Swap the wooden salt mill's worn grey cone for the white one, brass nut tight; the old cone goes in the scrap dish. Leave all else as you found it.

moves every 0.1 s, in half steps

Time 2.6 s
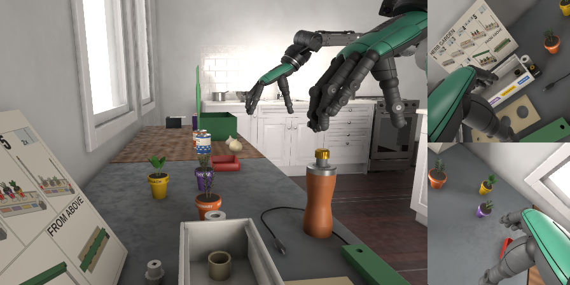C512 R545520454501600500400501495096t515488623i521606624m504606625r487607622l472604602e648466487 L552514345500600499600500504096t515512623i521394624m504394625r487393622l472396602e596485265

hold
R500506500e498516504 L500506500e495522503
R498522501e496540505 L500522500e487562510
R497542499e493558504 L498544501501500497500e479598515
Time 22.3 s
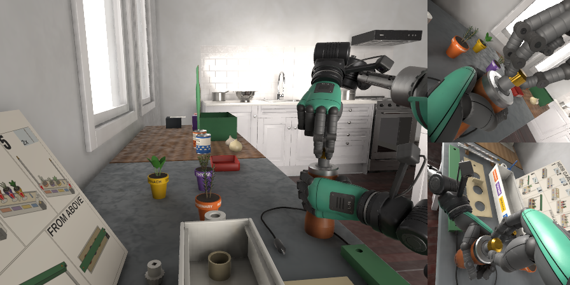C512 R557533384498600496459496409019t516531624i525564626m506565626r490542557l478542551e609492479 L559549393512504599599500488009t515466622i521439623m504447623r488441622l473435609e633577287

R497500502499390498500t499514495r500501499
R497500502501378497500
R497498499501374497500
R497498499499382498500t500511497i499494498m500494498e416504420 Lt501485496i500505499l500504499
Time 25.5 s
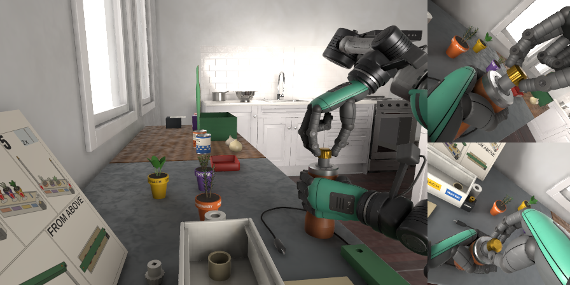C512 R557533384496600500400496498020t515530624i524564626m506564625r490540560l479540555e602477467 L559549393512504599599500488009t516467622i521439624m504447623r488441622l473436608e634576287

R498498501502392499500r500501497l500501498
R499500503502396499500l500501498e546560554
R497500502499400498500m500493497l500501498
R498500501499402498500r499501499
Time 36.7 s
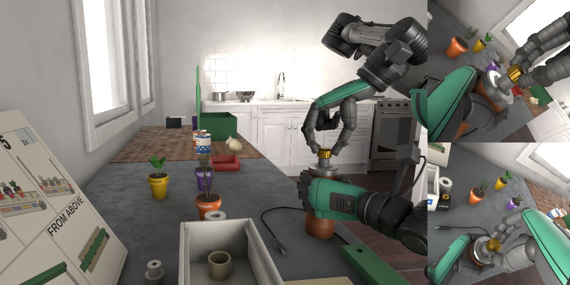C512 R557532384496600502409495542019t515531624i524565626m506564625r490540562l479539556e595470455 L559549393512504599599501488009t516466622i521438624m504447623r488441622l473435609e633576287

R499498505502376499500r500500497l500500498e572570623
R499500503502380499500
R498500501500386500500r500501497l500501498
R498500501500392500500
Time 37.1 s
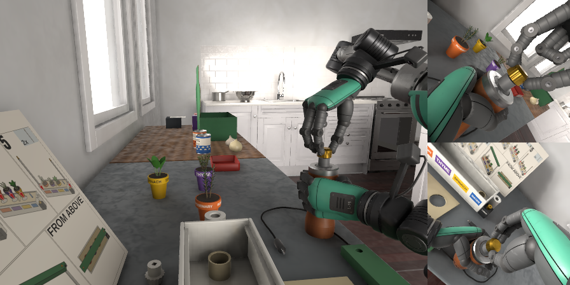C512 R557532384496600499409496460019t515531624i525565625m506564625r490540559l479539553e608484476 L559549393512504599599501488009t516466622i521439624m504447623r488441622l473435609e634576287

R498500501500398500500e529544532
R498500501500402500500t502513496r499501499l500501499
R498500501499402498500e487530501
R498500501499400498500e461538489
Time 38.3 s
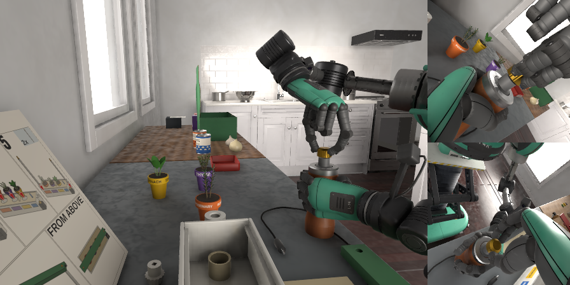C512 R556532384503600496561495421022t514528624i524565625m506566625r490542556l478542551e590497464 L559549393512504599599501488009t516467622i521439624m504447623r488441622l473435609e634577287

R502500503499620503500t501499500i500503500m500502500
R503502501499628503500t501496500i500505500m500504500r500500501l500500501
R502502499498622501500t500495500m500504500r500499504l500500503
R501500497497612502500t500496500m500504500l500499503e558488535
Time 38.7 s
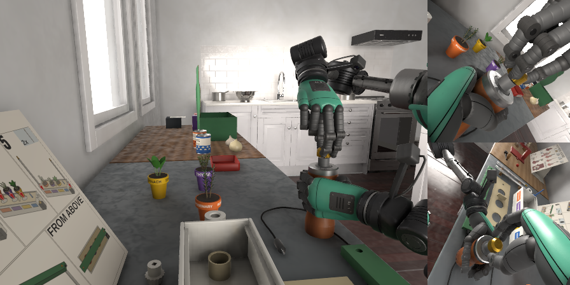C512 R556532384500600497481497402030t515525624i524570625m506570625r490541558l478542552e605496477 L559549393512504599599501488009t516466622i521439624m504447623r488441622l473435609e633576287

R501498497496604505500i499501500m500501500r500499507l501498505
R502498499498602504500l500499503
R502498499498602504500r500500504
R501500497498604504500r500500502l500500502e471456471
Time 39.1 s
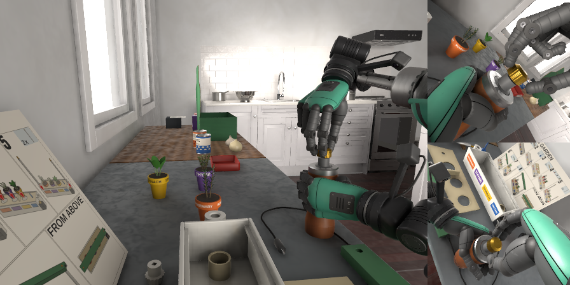C512 R557532384497600498421496439033t515523624i524571625m506571625r490540564l478540556e609492479 L559549393512504599599500488009t516466622i521439624m504447623r488441622l473435609e633576287

R500500496498608504500r500500502
R500498496497614502500e434430421
R501500495497620502500l500500501
R502500496498624501500t500505500i500495500m500495500l501499502e425436380
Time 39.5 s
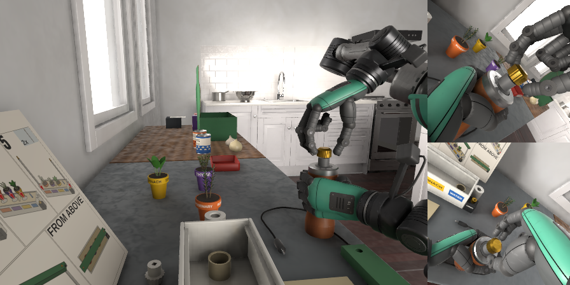C512 R557533384496600500401496515033t515523624i524571625m506571625r490540566l478540558e597480465 L559549393512504599599501488009t516466622i521439624m504447623r488441622l473435609e633577287

R501502495500624500500t500510500i500489500m500489500e447422366
R501502497503598501500t500501500i500499500m500499500e479422389
R502500499503552501500t501503499i500499499m500500499r500500499l500500499
R501500502502516499500t501508498i499498499m500498498r500500497l500500497
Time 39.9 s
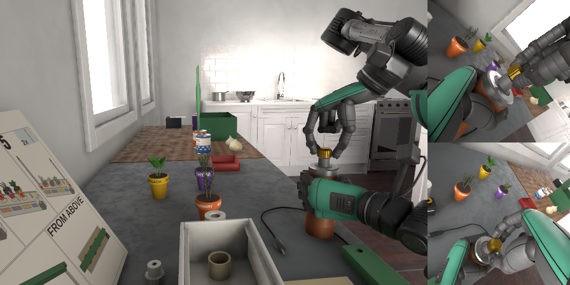C512 R557533383496600503432495573025t515528624i524567625m506567625r490540566l479539560e590467445 L559549393512504599599501488009t516466622i521439624m504447623r488441622l473435609e633577287

Rt501512497i499495498m500496498
Rt501507498i499496499m500497499r500500497l501500497
R500500500500474500500i499495499m500496499r500500497
R499498503502426499500t500506499r500500497l501501498e531514570
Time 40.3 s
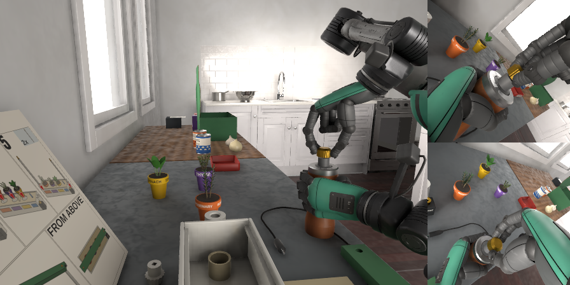C512 R557533384496600504431495572021t515531623i523567625m506566624r490540563l479539556e591467446 L559549393512504599599500488009t516466622i521439624m504447623r488441622l473435609e633577287

R499498505502390499500t500507498r500500497l500500498
R499498505502376499500i500495499r500500497l500500498e565556627
R499500503502376499500t500510498l500500498
R498500501501382502500t500511497i500494499m500496499r500501498l500501498
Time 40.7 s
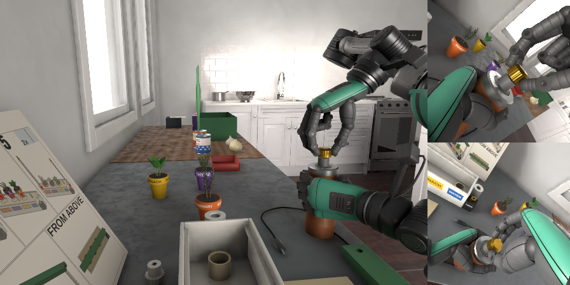C512 R557533384496600500400496494020t516530623i524566625m506565624r491540559l479540553e602477468 L559549393512504599599500488009t516466622i521439624m504447623r488441622l473435609e633576287

R498500501500388500500t500511497e562570575
R499500503500394500500t500512497i499493499m500494499r499501498l500501499
R498500501500400500500i499493498l500501499 Lt499484496i500505500
R497500502499402498500t501512497r499501499
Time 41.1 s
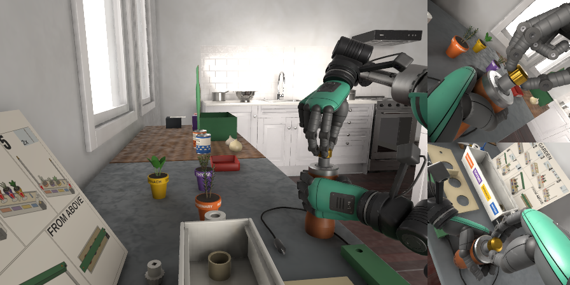C512 R557533384497600497431496428019t515531624i524566626m507565625r490541557l479541552e611489479 L559549393512504599599501488009t516467622i521438624m504447623r488441622l473435609e634576287

R496500500501402497500e477534497
R497500499500400500500e455544483 Le501502502
R498502501500390500500r500502499 Lt499483495i500508498
R498500501501380497500
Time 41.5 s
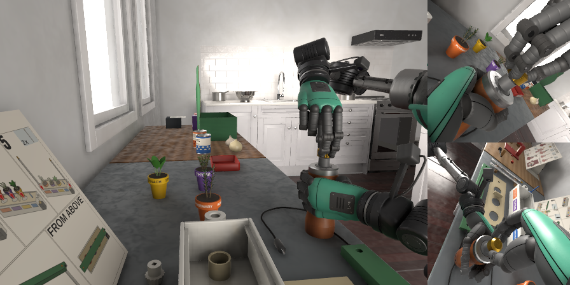C512 R556533384499600496496496400019t515531624i524565625m507565625r490542556l478541551e603497476 L559549393512504599599501488011t515467623i521437625m504447623r488441622l473435609e634577287

R497500499501374497500
R497500499502380499500t501509497i499495499m500496498
R498500501500422500500t501503499i500498499m500498499
R501500502500476500500t500499500i500501500m500501500r500499500
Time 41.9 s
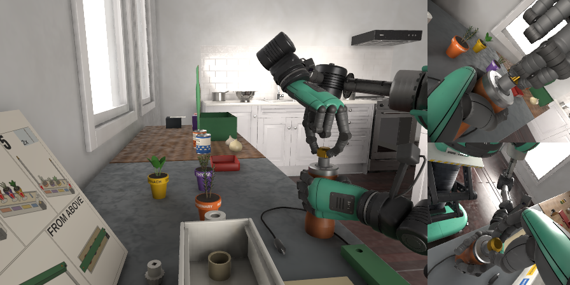C512 R556533384503600496566495425020t515530624i524565625m507565625r490543556l478541551e588499463 L559549393512504599599500488010t515467623i522438625m504447623r488441622l473435609e634577287

R502500503500546500500t500499500i500502500e533492536
R504500502501596502500t500499500i500502500m500502500
R504500502501622502500t500498500i500503500m500502500
R503500501498626501500t501495500i500504500m500504500r500500501l500499501
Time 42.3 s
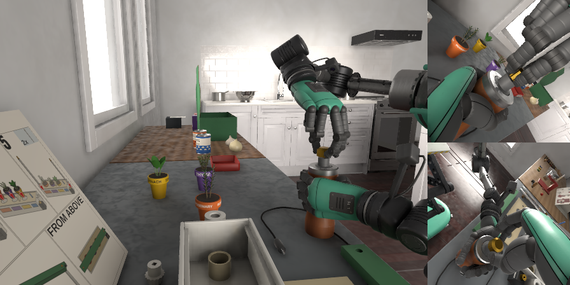C512 R556533384501600497520496402025t514528624i524568625m507568625r490542556l478541551e598498473 L559549393512504599599500488010t515467623i522438625m504447623r488441622l473435609e634576287

R502498499497620502500i500503500m500504500r500498503l501498503e571488548
R501496497498610504500t500496500m500503500r500499506l500498505
R501496497498604504500t500498500m500501500
R501496497498602504500i499500500m500499500r500500503l500500502
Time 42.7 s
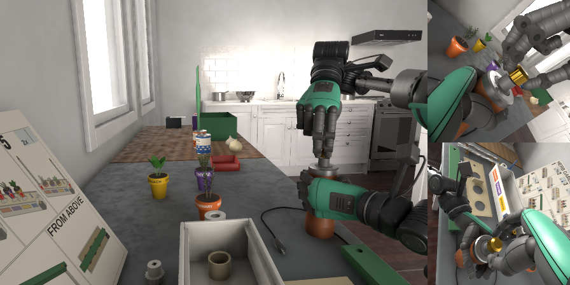C512 R557533384498600497444496417033t515523624i524571625m507572625r490541561l478539556e609496480 L559549393512504599599500488010t515467623i522438625m504447623r488441622l473435609e634577287

R501498497497602502500r500500502l501500502e487470487
R501498497497608502500r500500502l501499502
R501496497497612502500r500500502l501500502e441444442
R500498496499618503500r500500502l500500502
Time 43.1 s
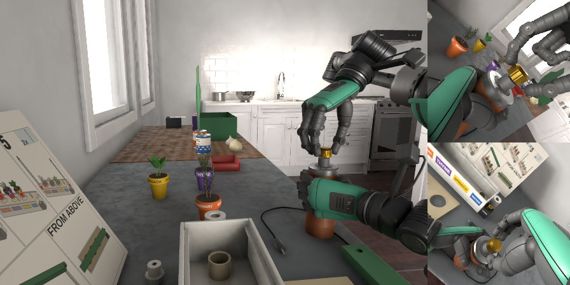C512 R557532384496600498403496478033t515523624i523571625m507571625r490541564l479538558e603488474 L559549393512504599599500488010t515467623i522438625m504447623r488441622l473435609e634576287

R500498496498622501500t500501500i500499500m500498500r500500502e418432388 Lt500483495i500506498
R501500495500626500500t500506500i500494500m500493500e429426375
R502500496500622500500t500511500i500489500m500489500e462406368
R503500498503586501500t500502500i500499500m500499500e489422404
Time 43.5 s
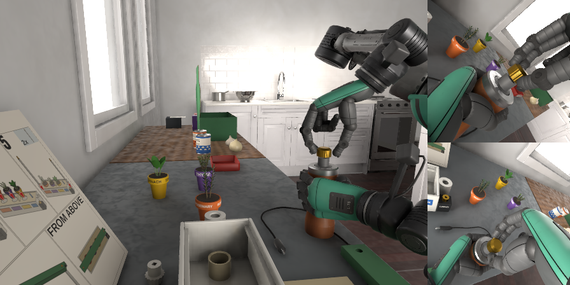C512 R557532384496600502420496560023t515528624i524566625m507566626r490541566l478539559e590473450 L559549393512504599599500488009t516467622i522439624m504447623r488441622l473435609e634576287

R503498501503540501500t501505498i500499499m499498498r500500499l501501499
Rt502510497i499498499m499495497r500500497l501500497
Ri499496499m500495498l501500497
R500500500502496499500t500507499i499495499r500500497l501500497
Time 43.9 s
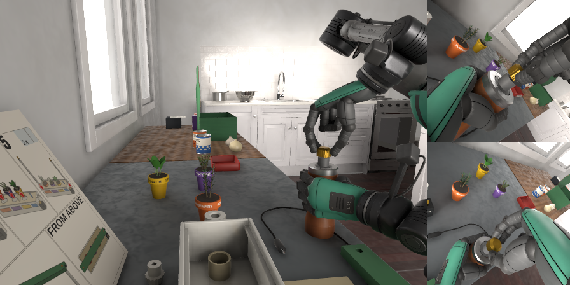C512 R557532384496600504432495573020t516530623i523566625m506564625r490540563l479539557e590468445 L559549393512504599599500488009t516467622i522439624m504447623r488441622l473435609e634576287

R500500500502460499500r500500497l501500497e521496534
R498500501501412497500e544510581
R499500505501384497500t500508498r500500497l500500498
R499500505502376499500t500510497i500495499m500496499l500500498e566564624
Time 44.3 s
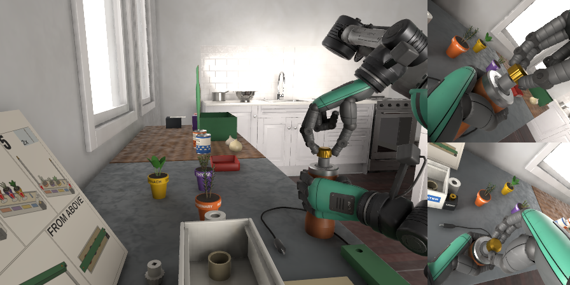C512 R557532384496600502405496531020t515530624i523566625m506564625r490540560l479539554e597471458 L559549393512504599599500488009t516467622i522439624m504447623r488441622l473435609e633577287

R498500504501380502500t500511497i500494499m500495499r500501497l500501498
R498500501500386500500t500512497
R498502501502392499500t500512497i499493498m500493498l500501499
R498502501502398499500r499501498l500501499e535550539
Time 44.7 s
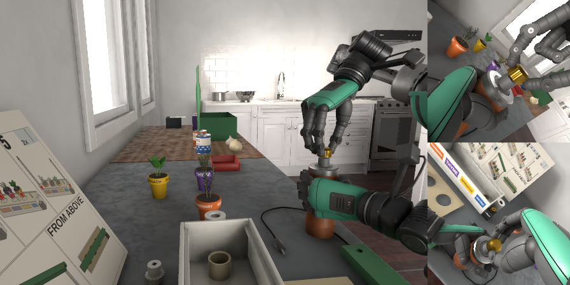C512 R557532384496600499413496451020t514530624i524565625m507564625r490541557l479540552e609486477 L559549393512504599599500488009t516467622i522439624m504447623r488441622l473435609e634576287

R498502501501402497500
R498500501499402498500
R498498501499402498500t502513496r500502499l500501499e474538495
R498498501500398500500e453542480 Le503504501
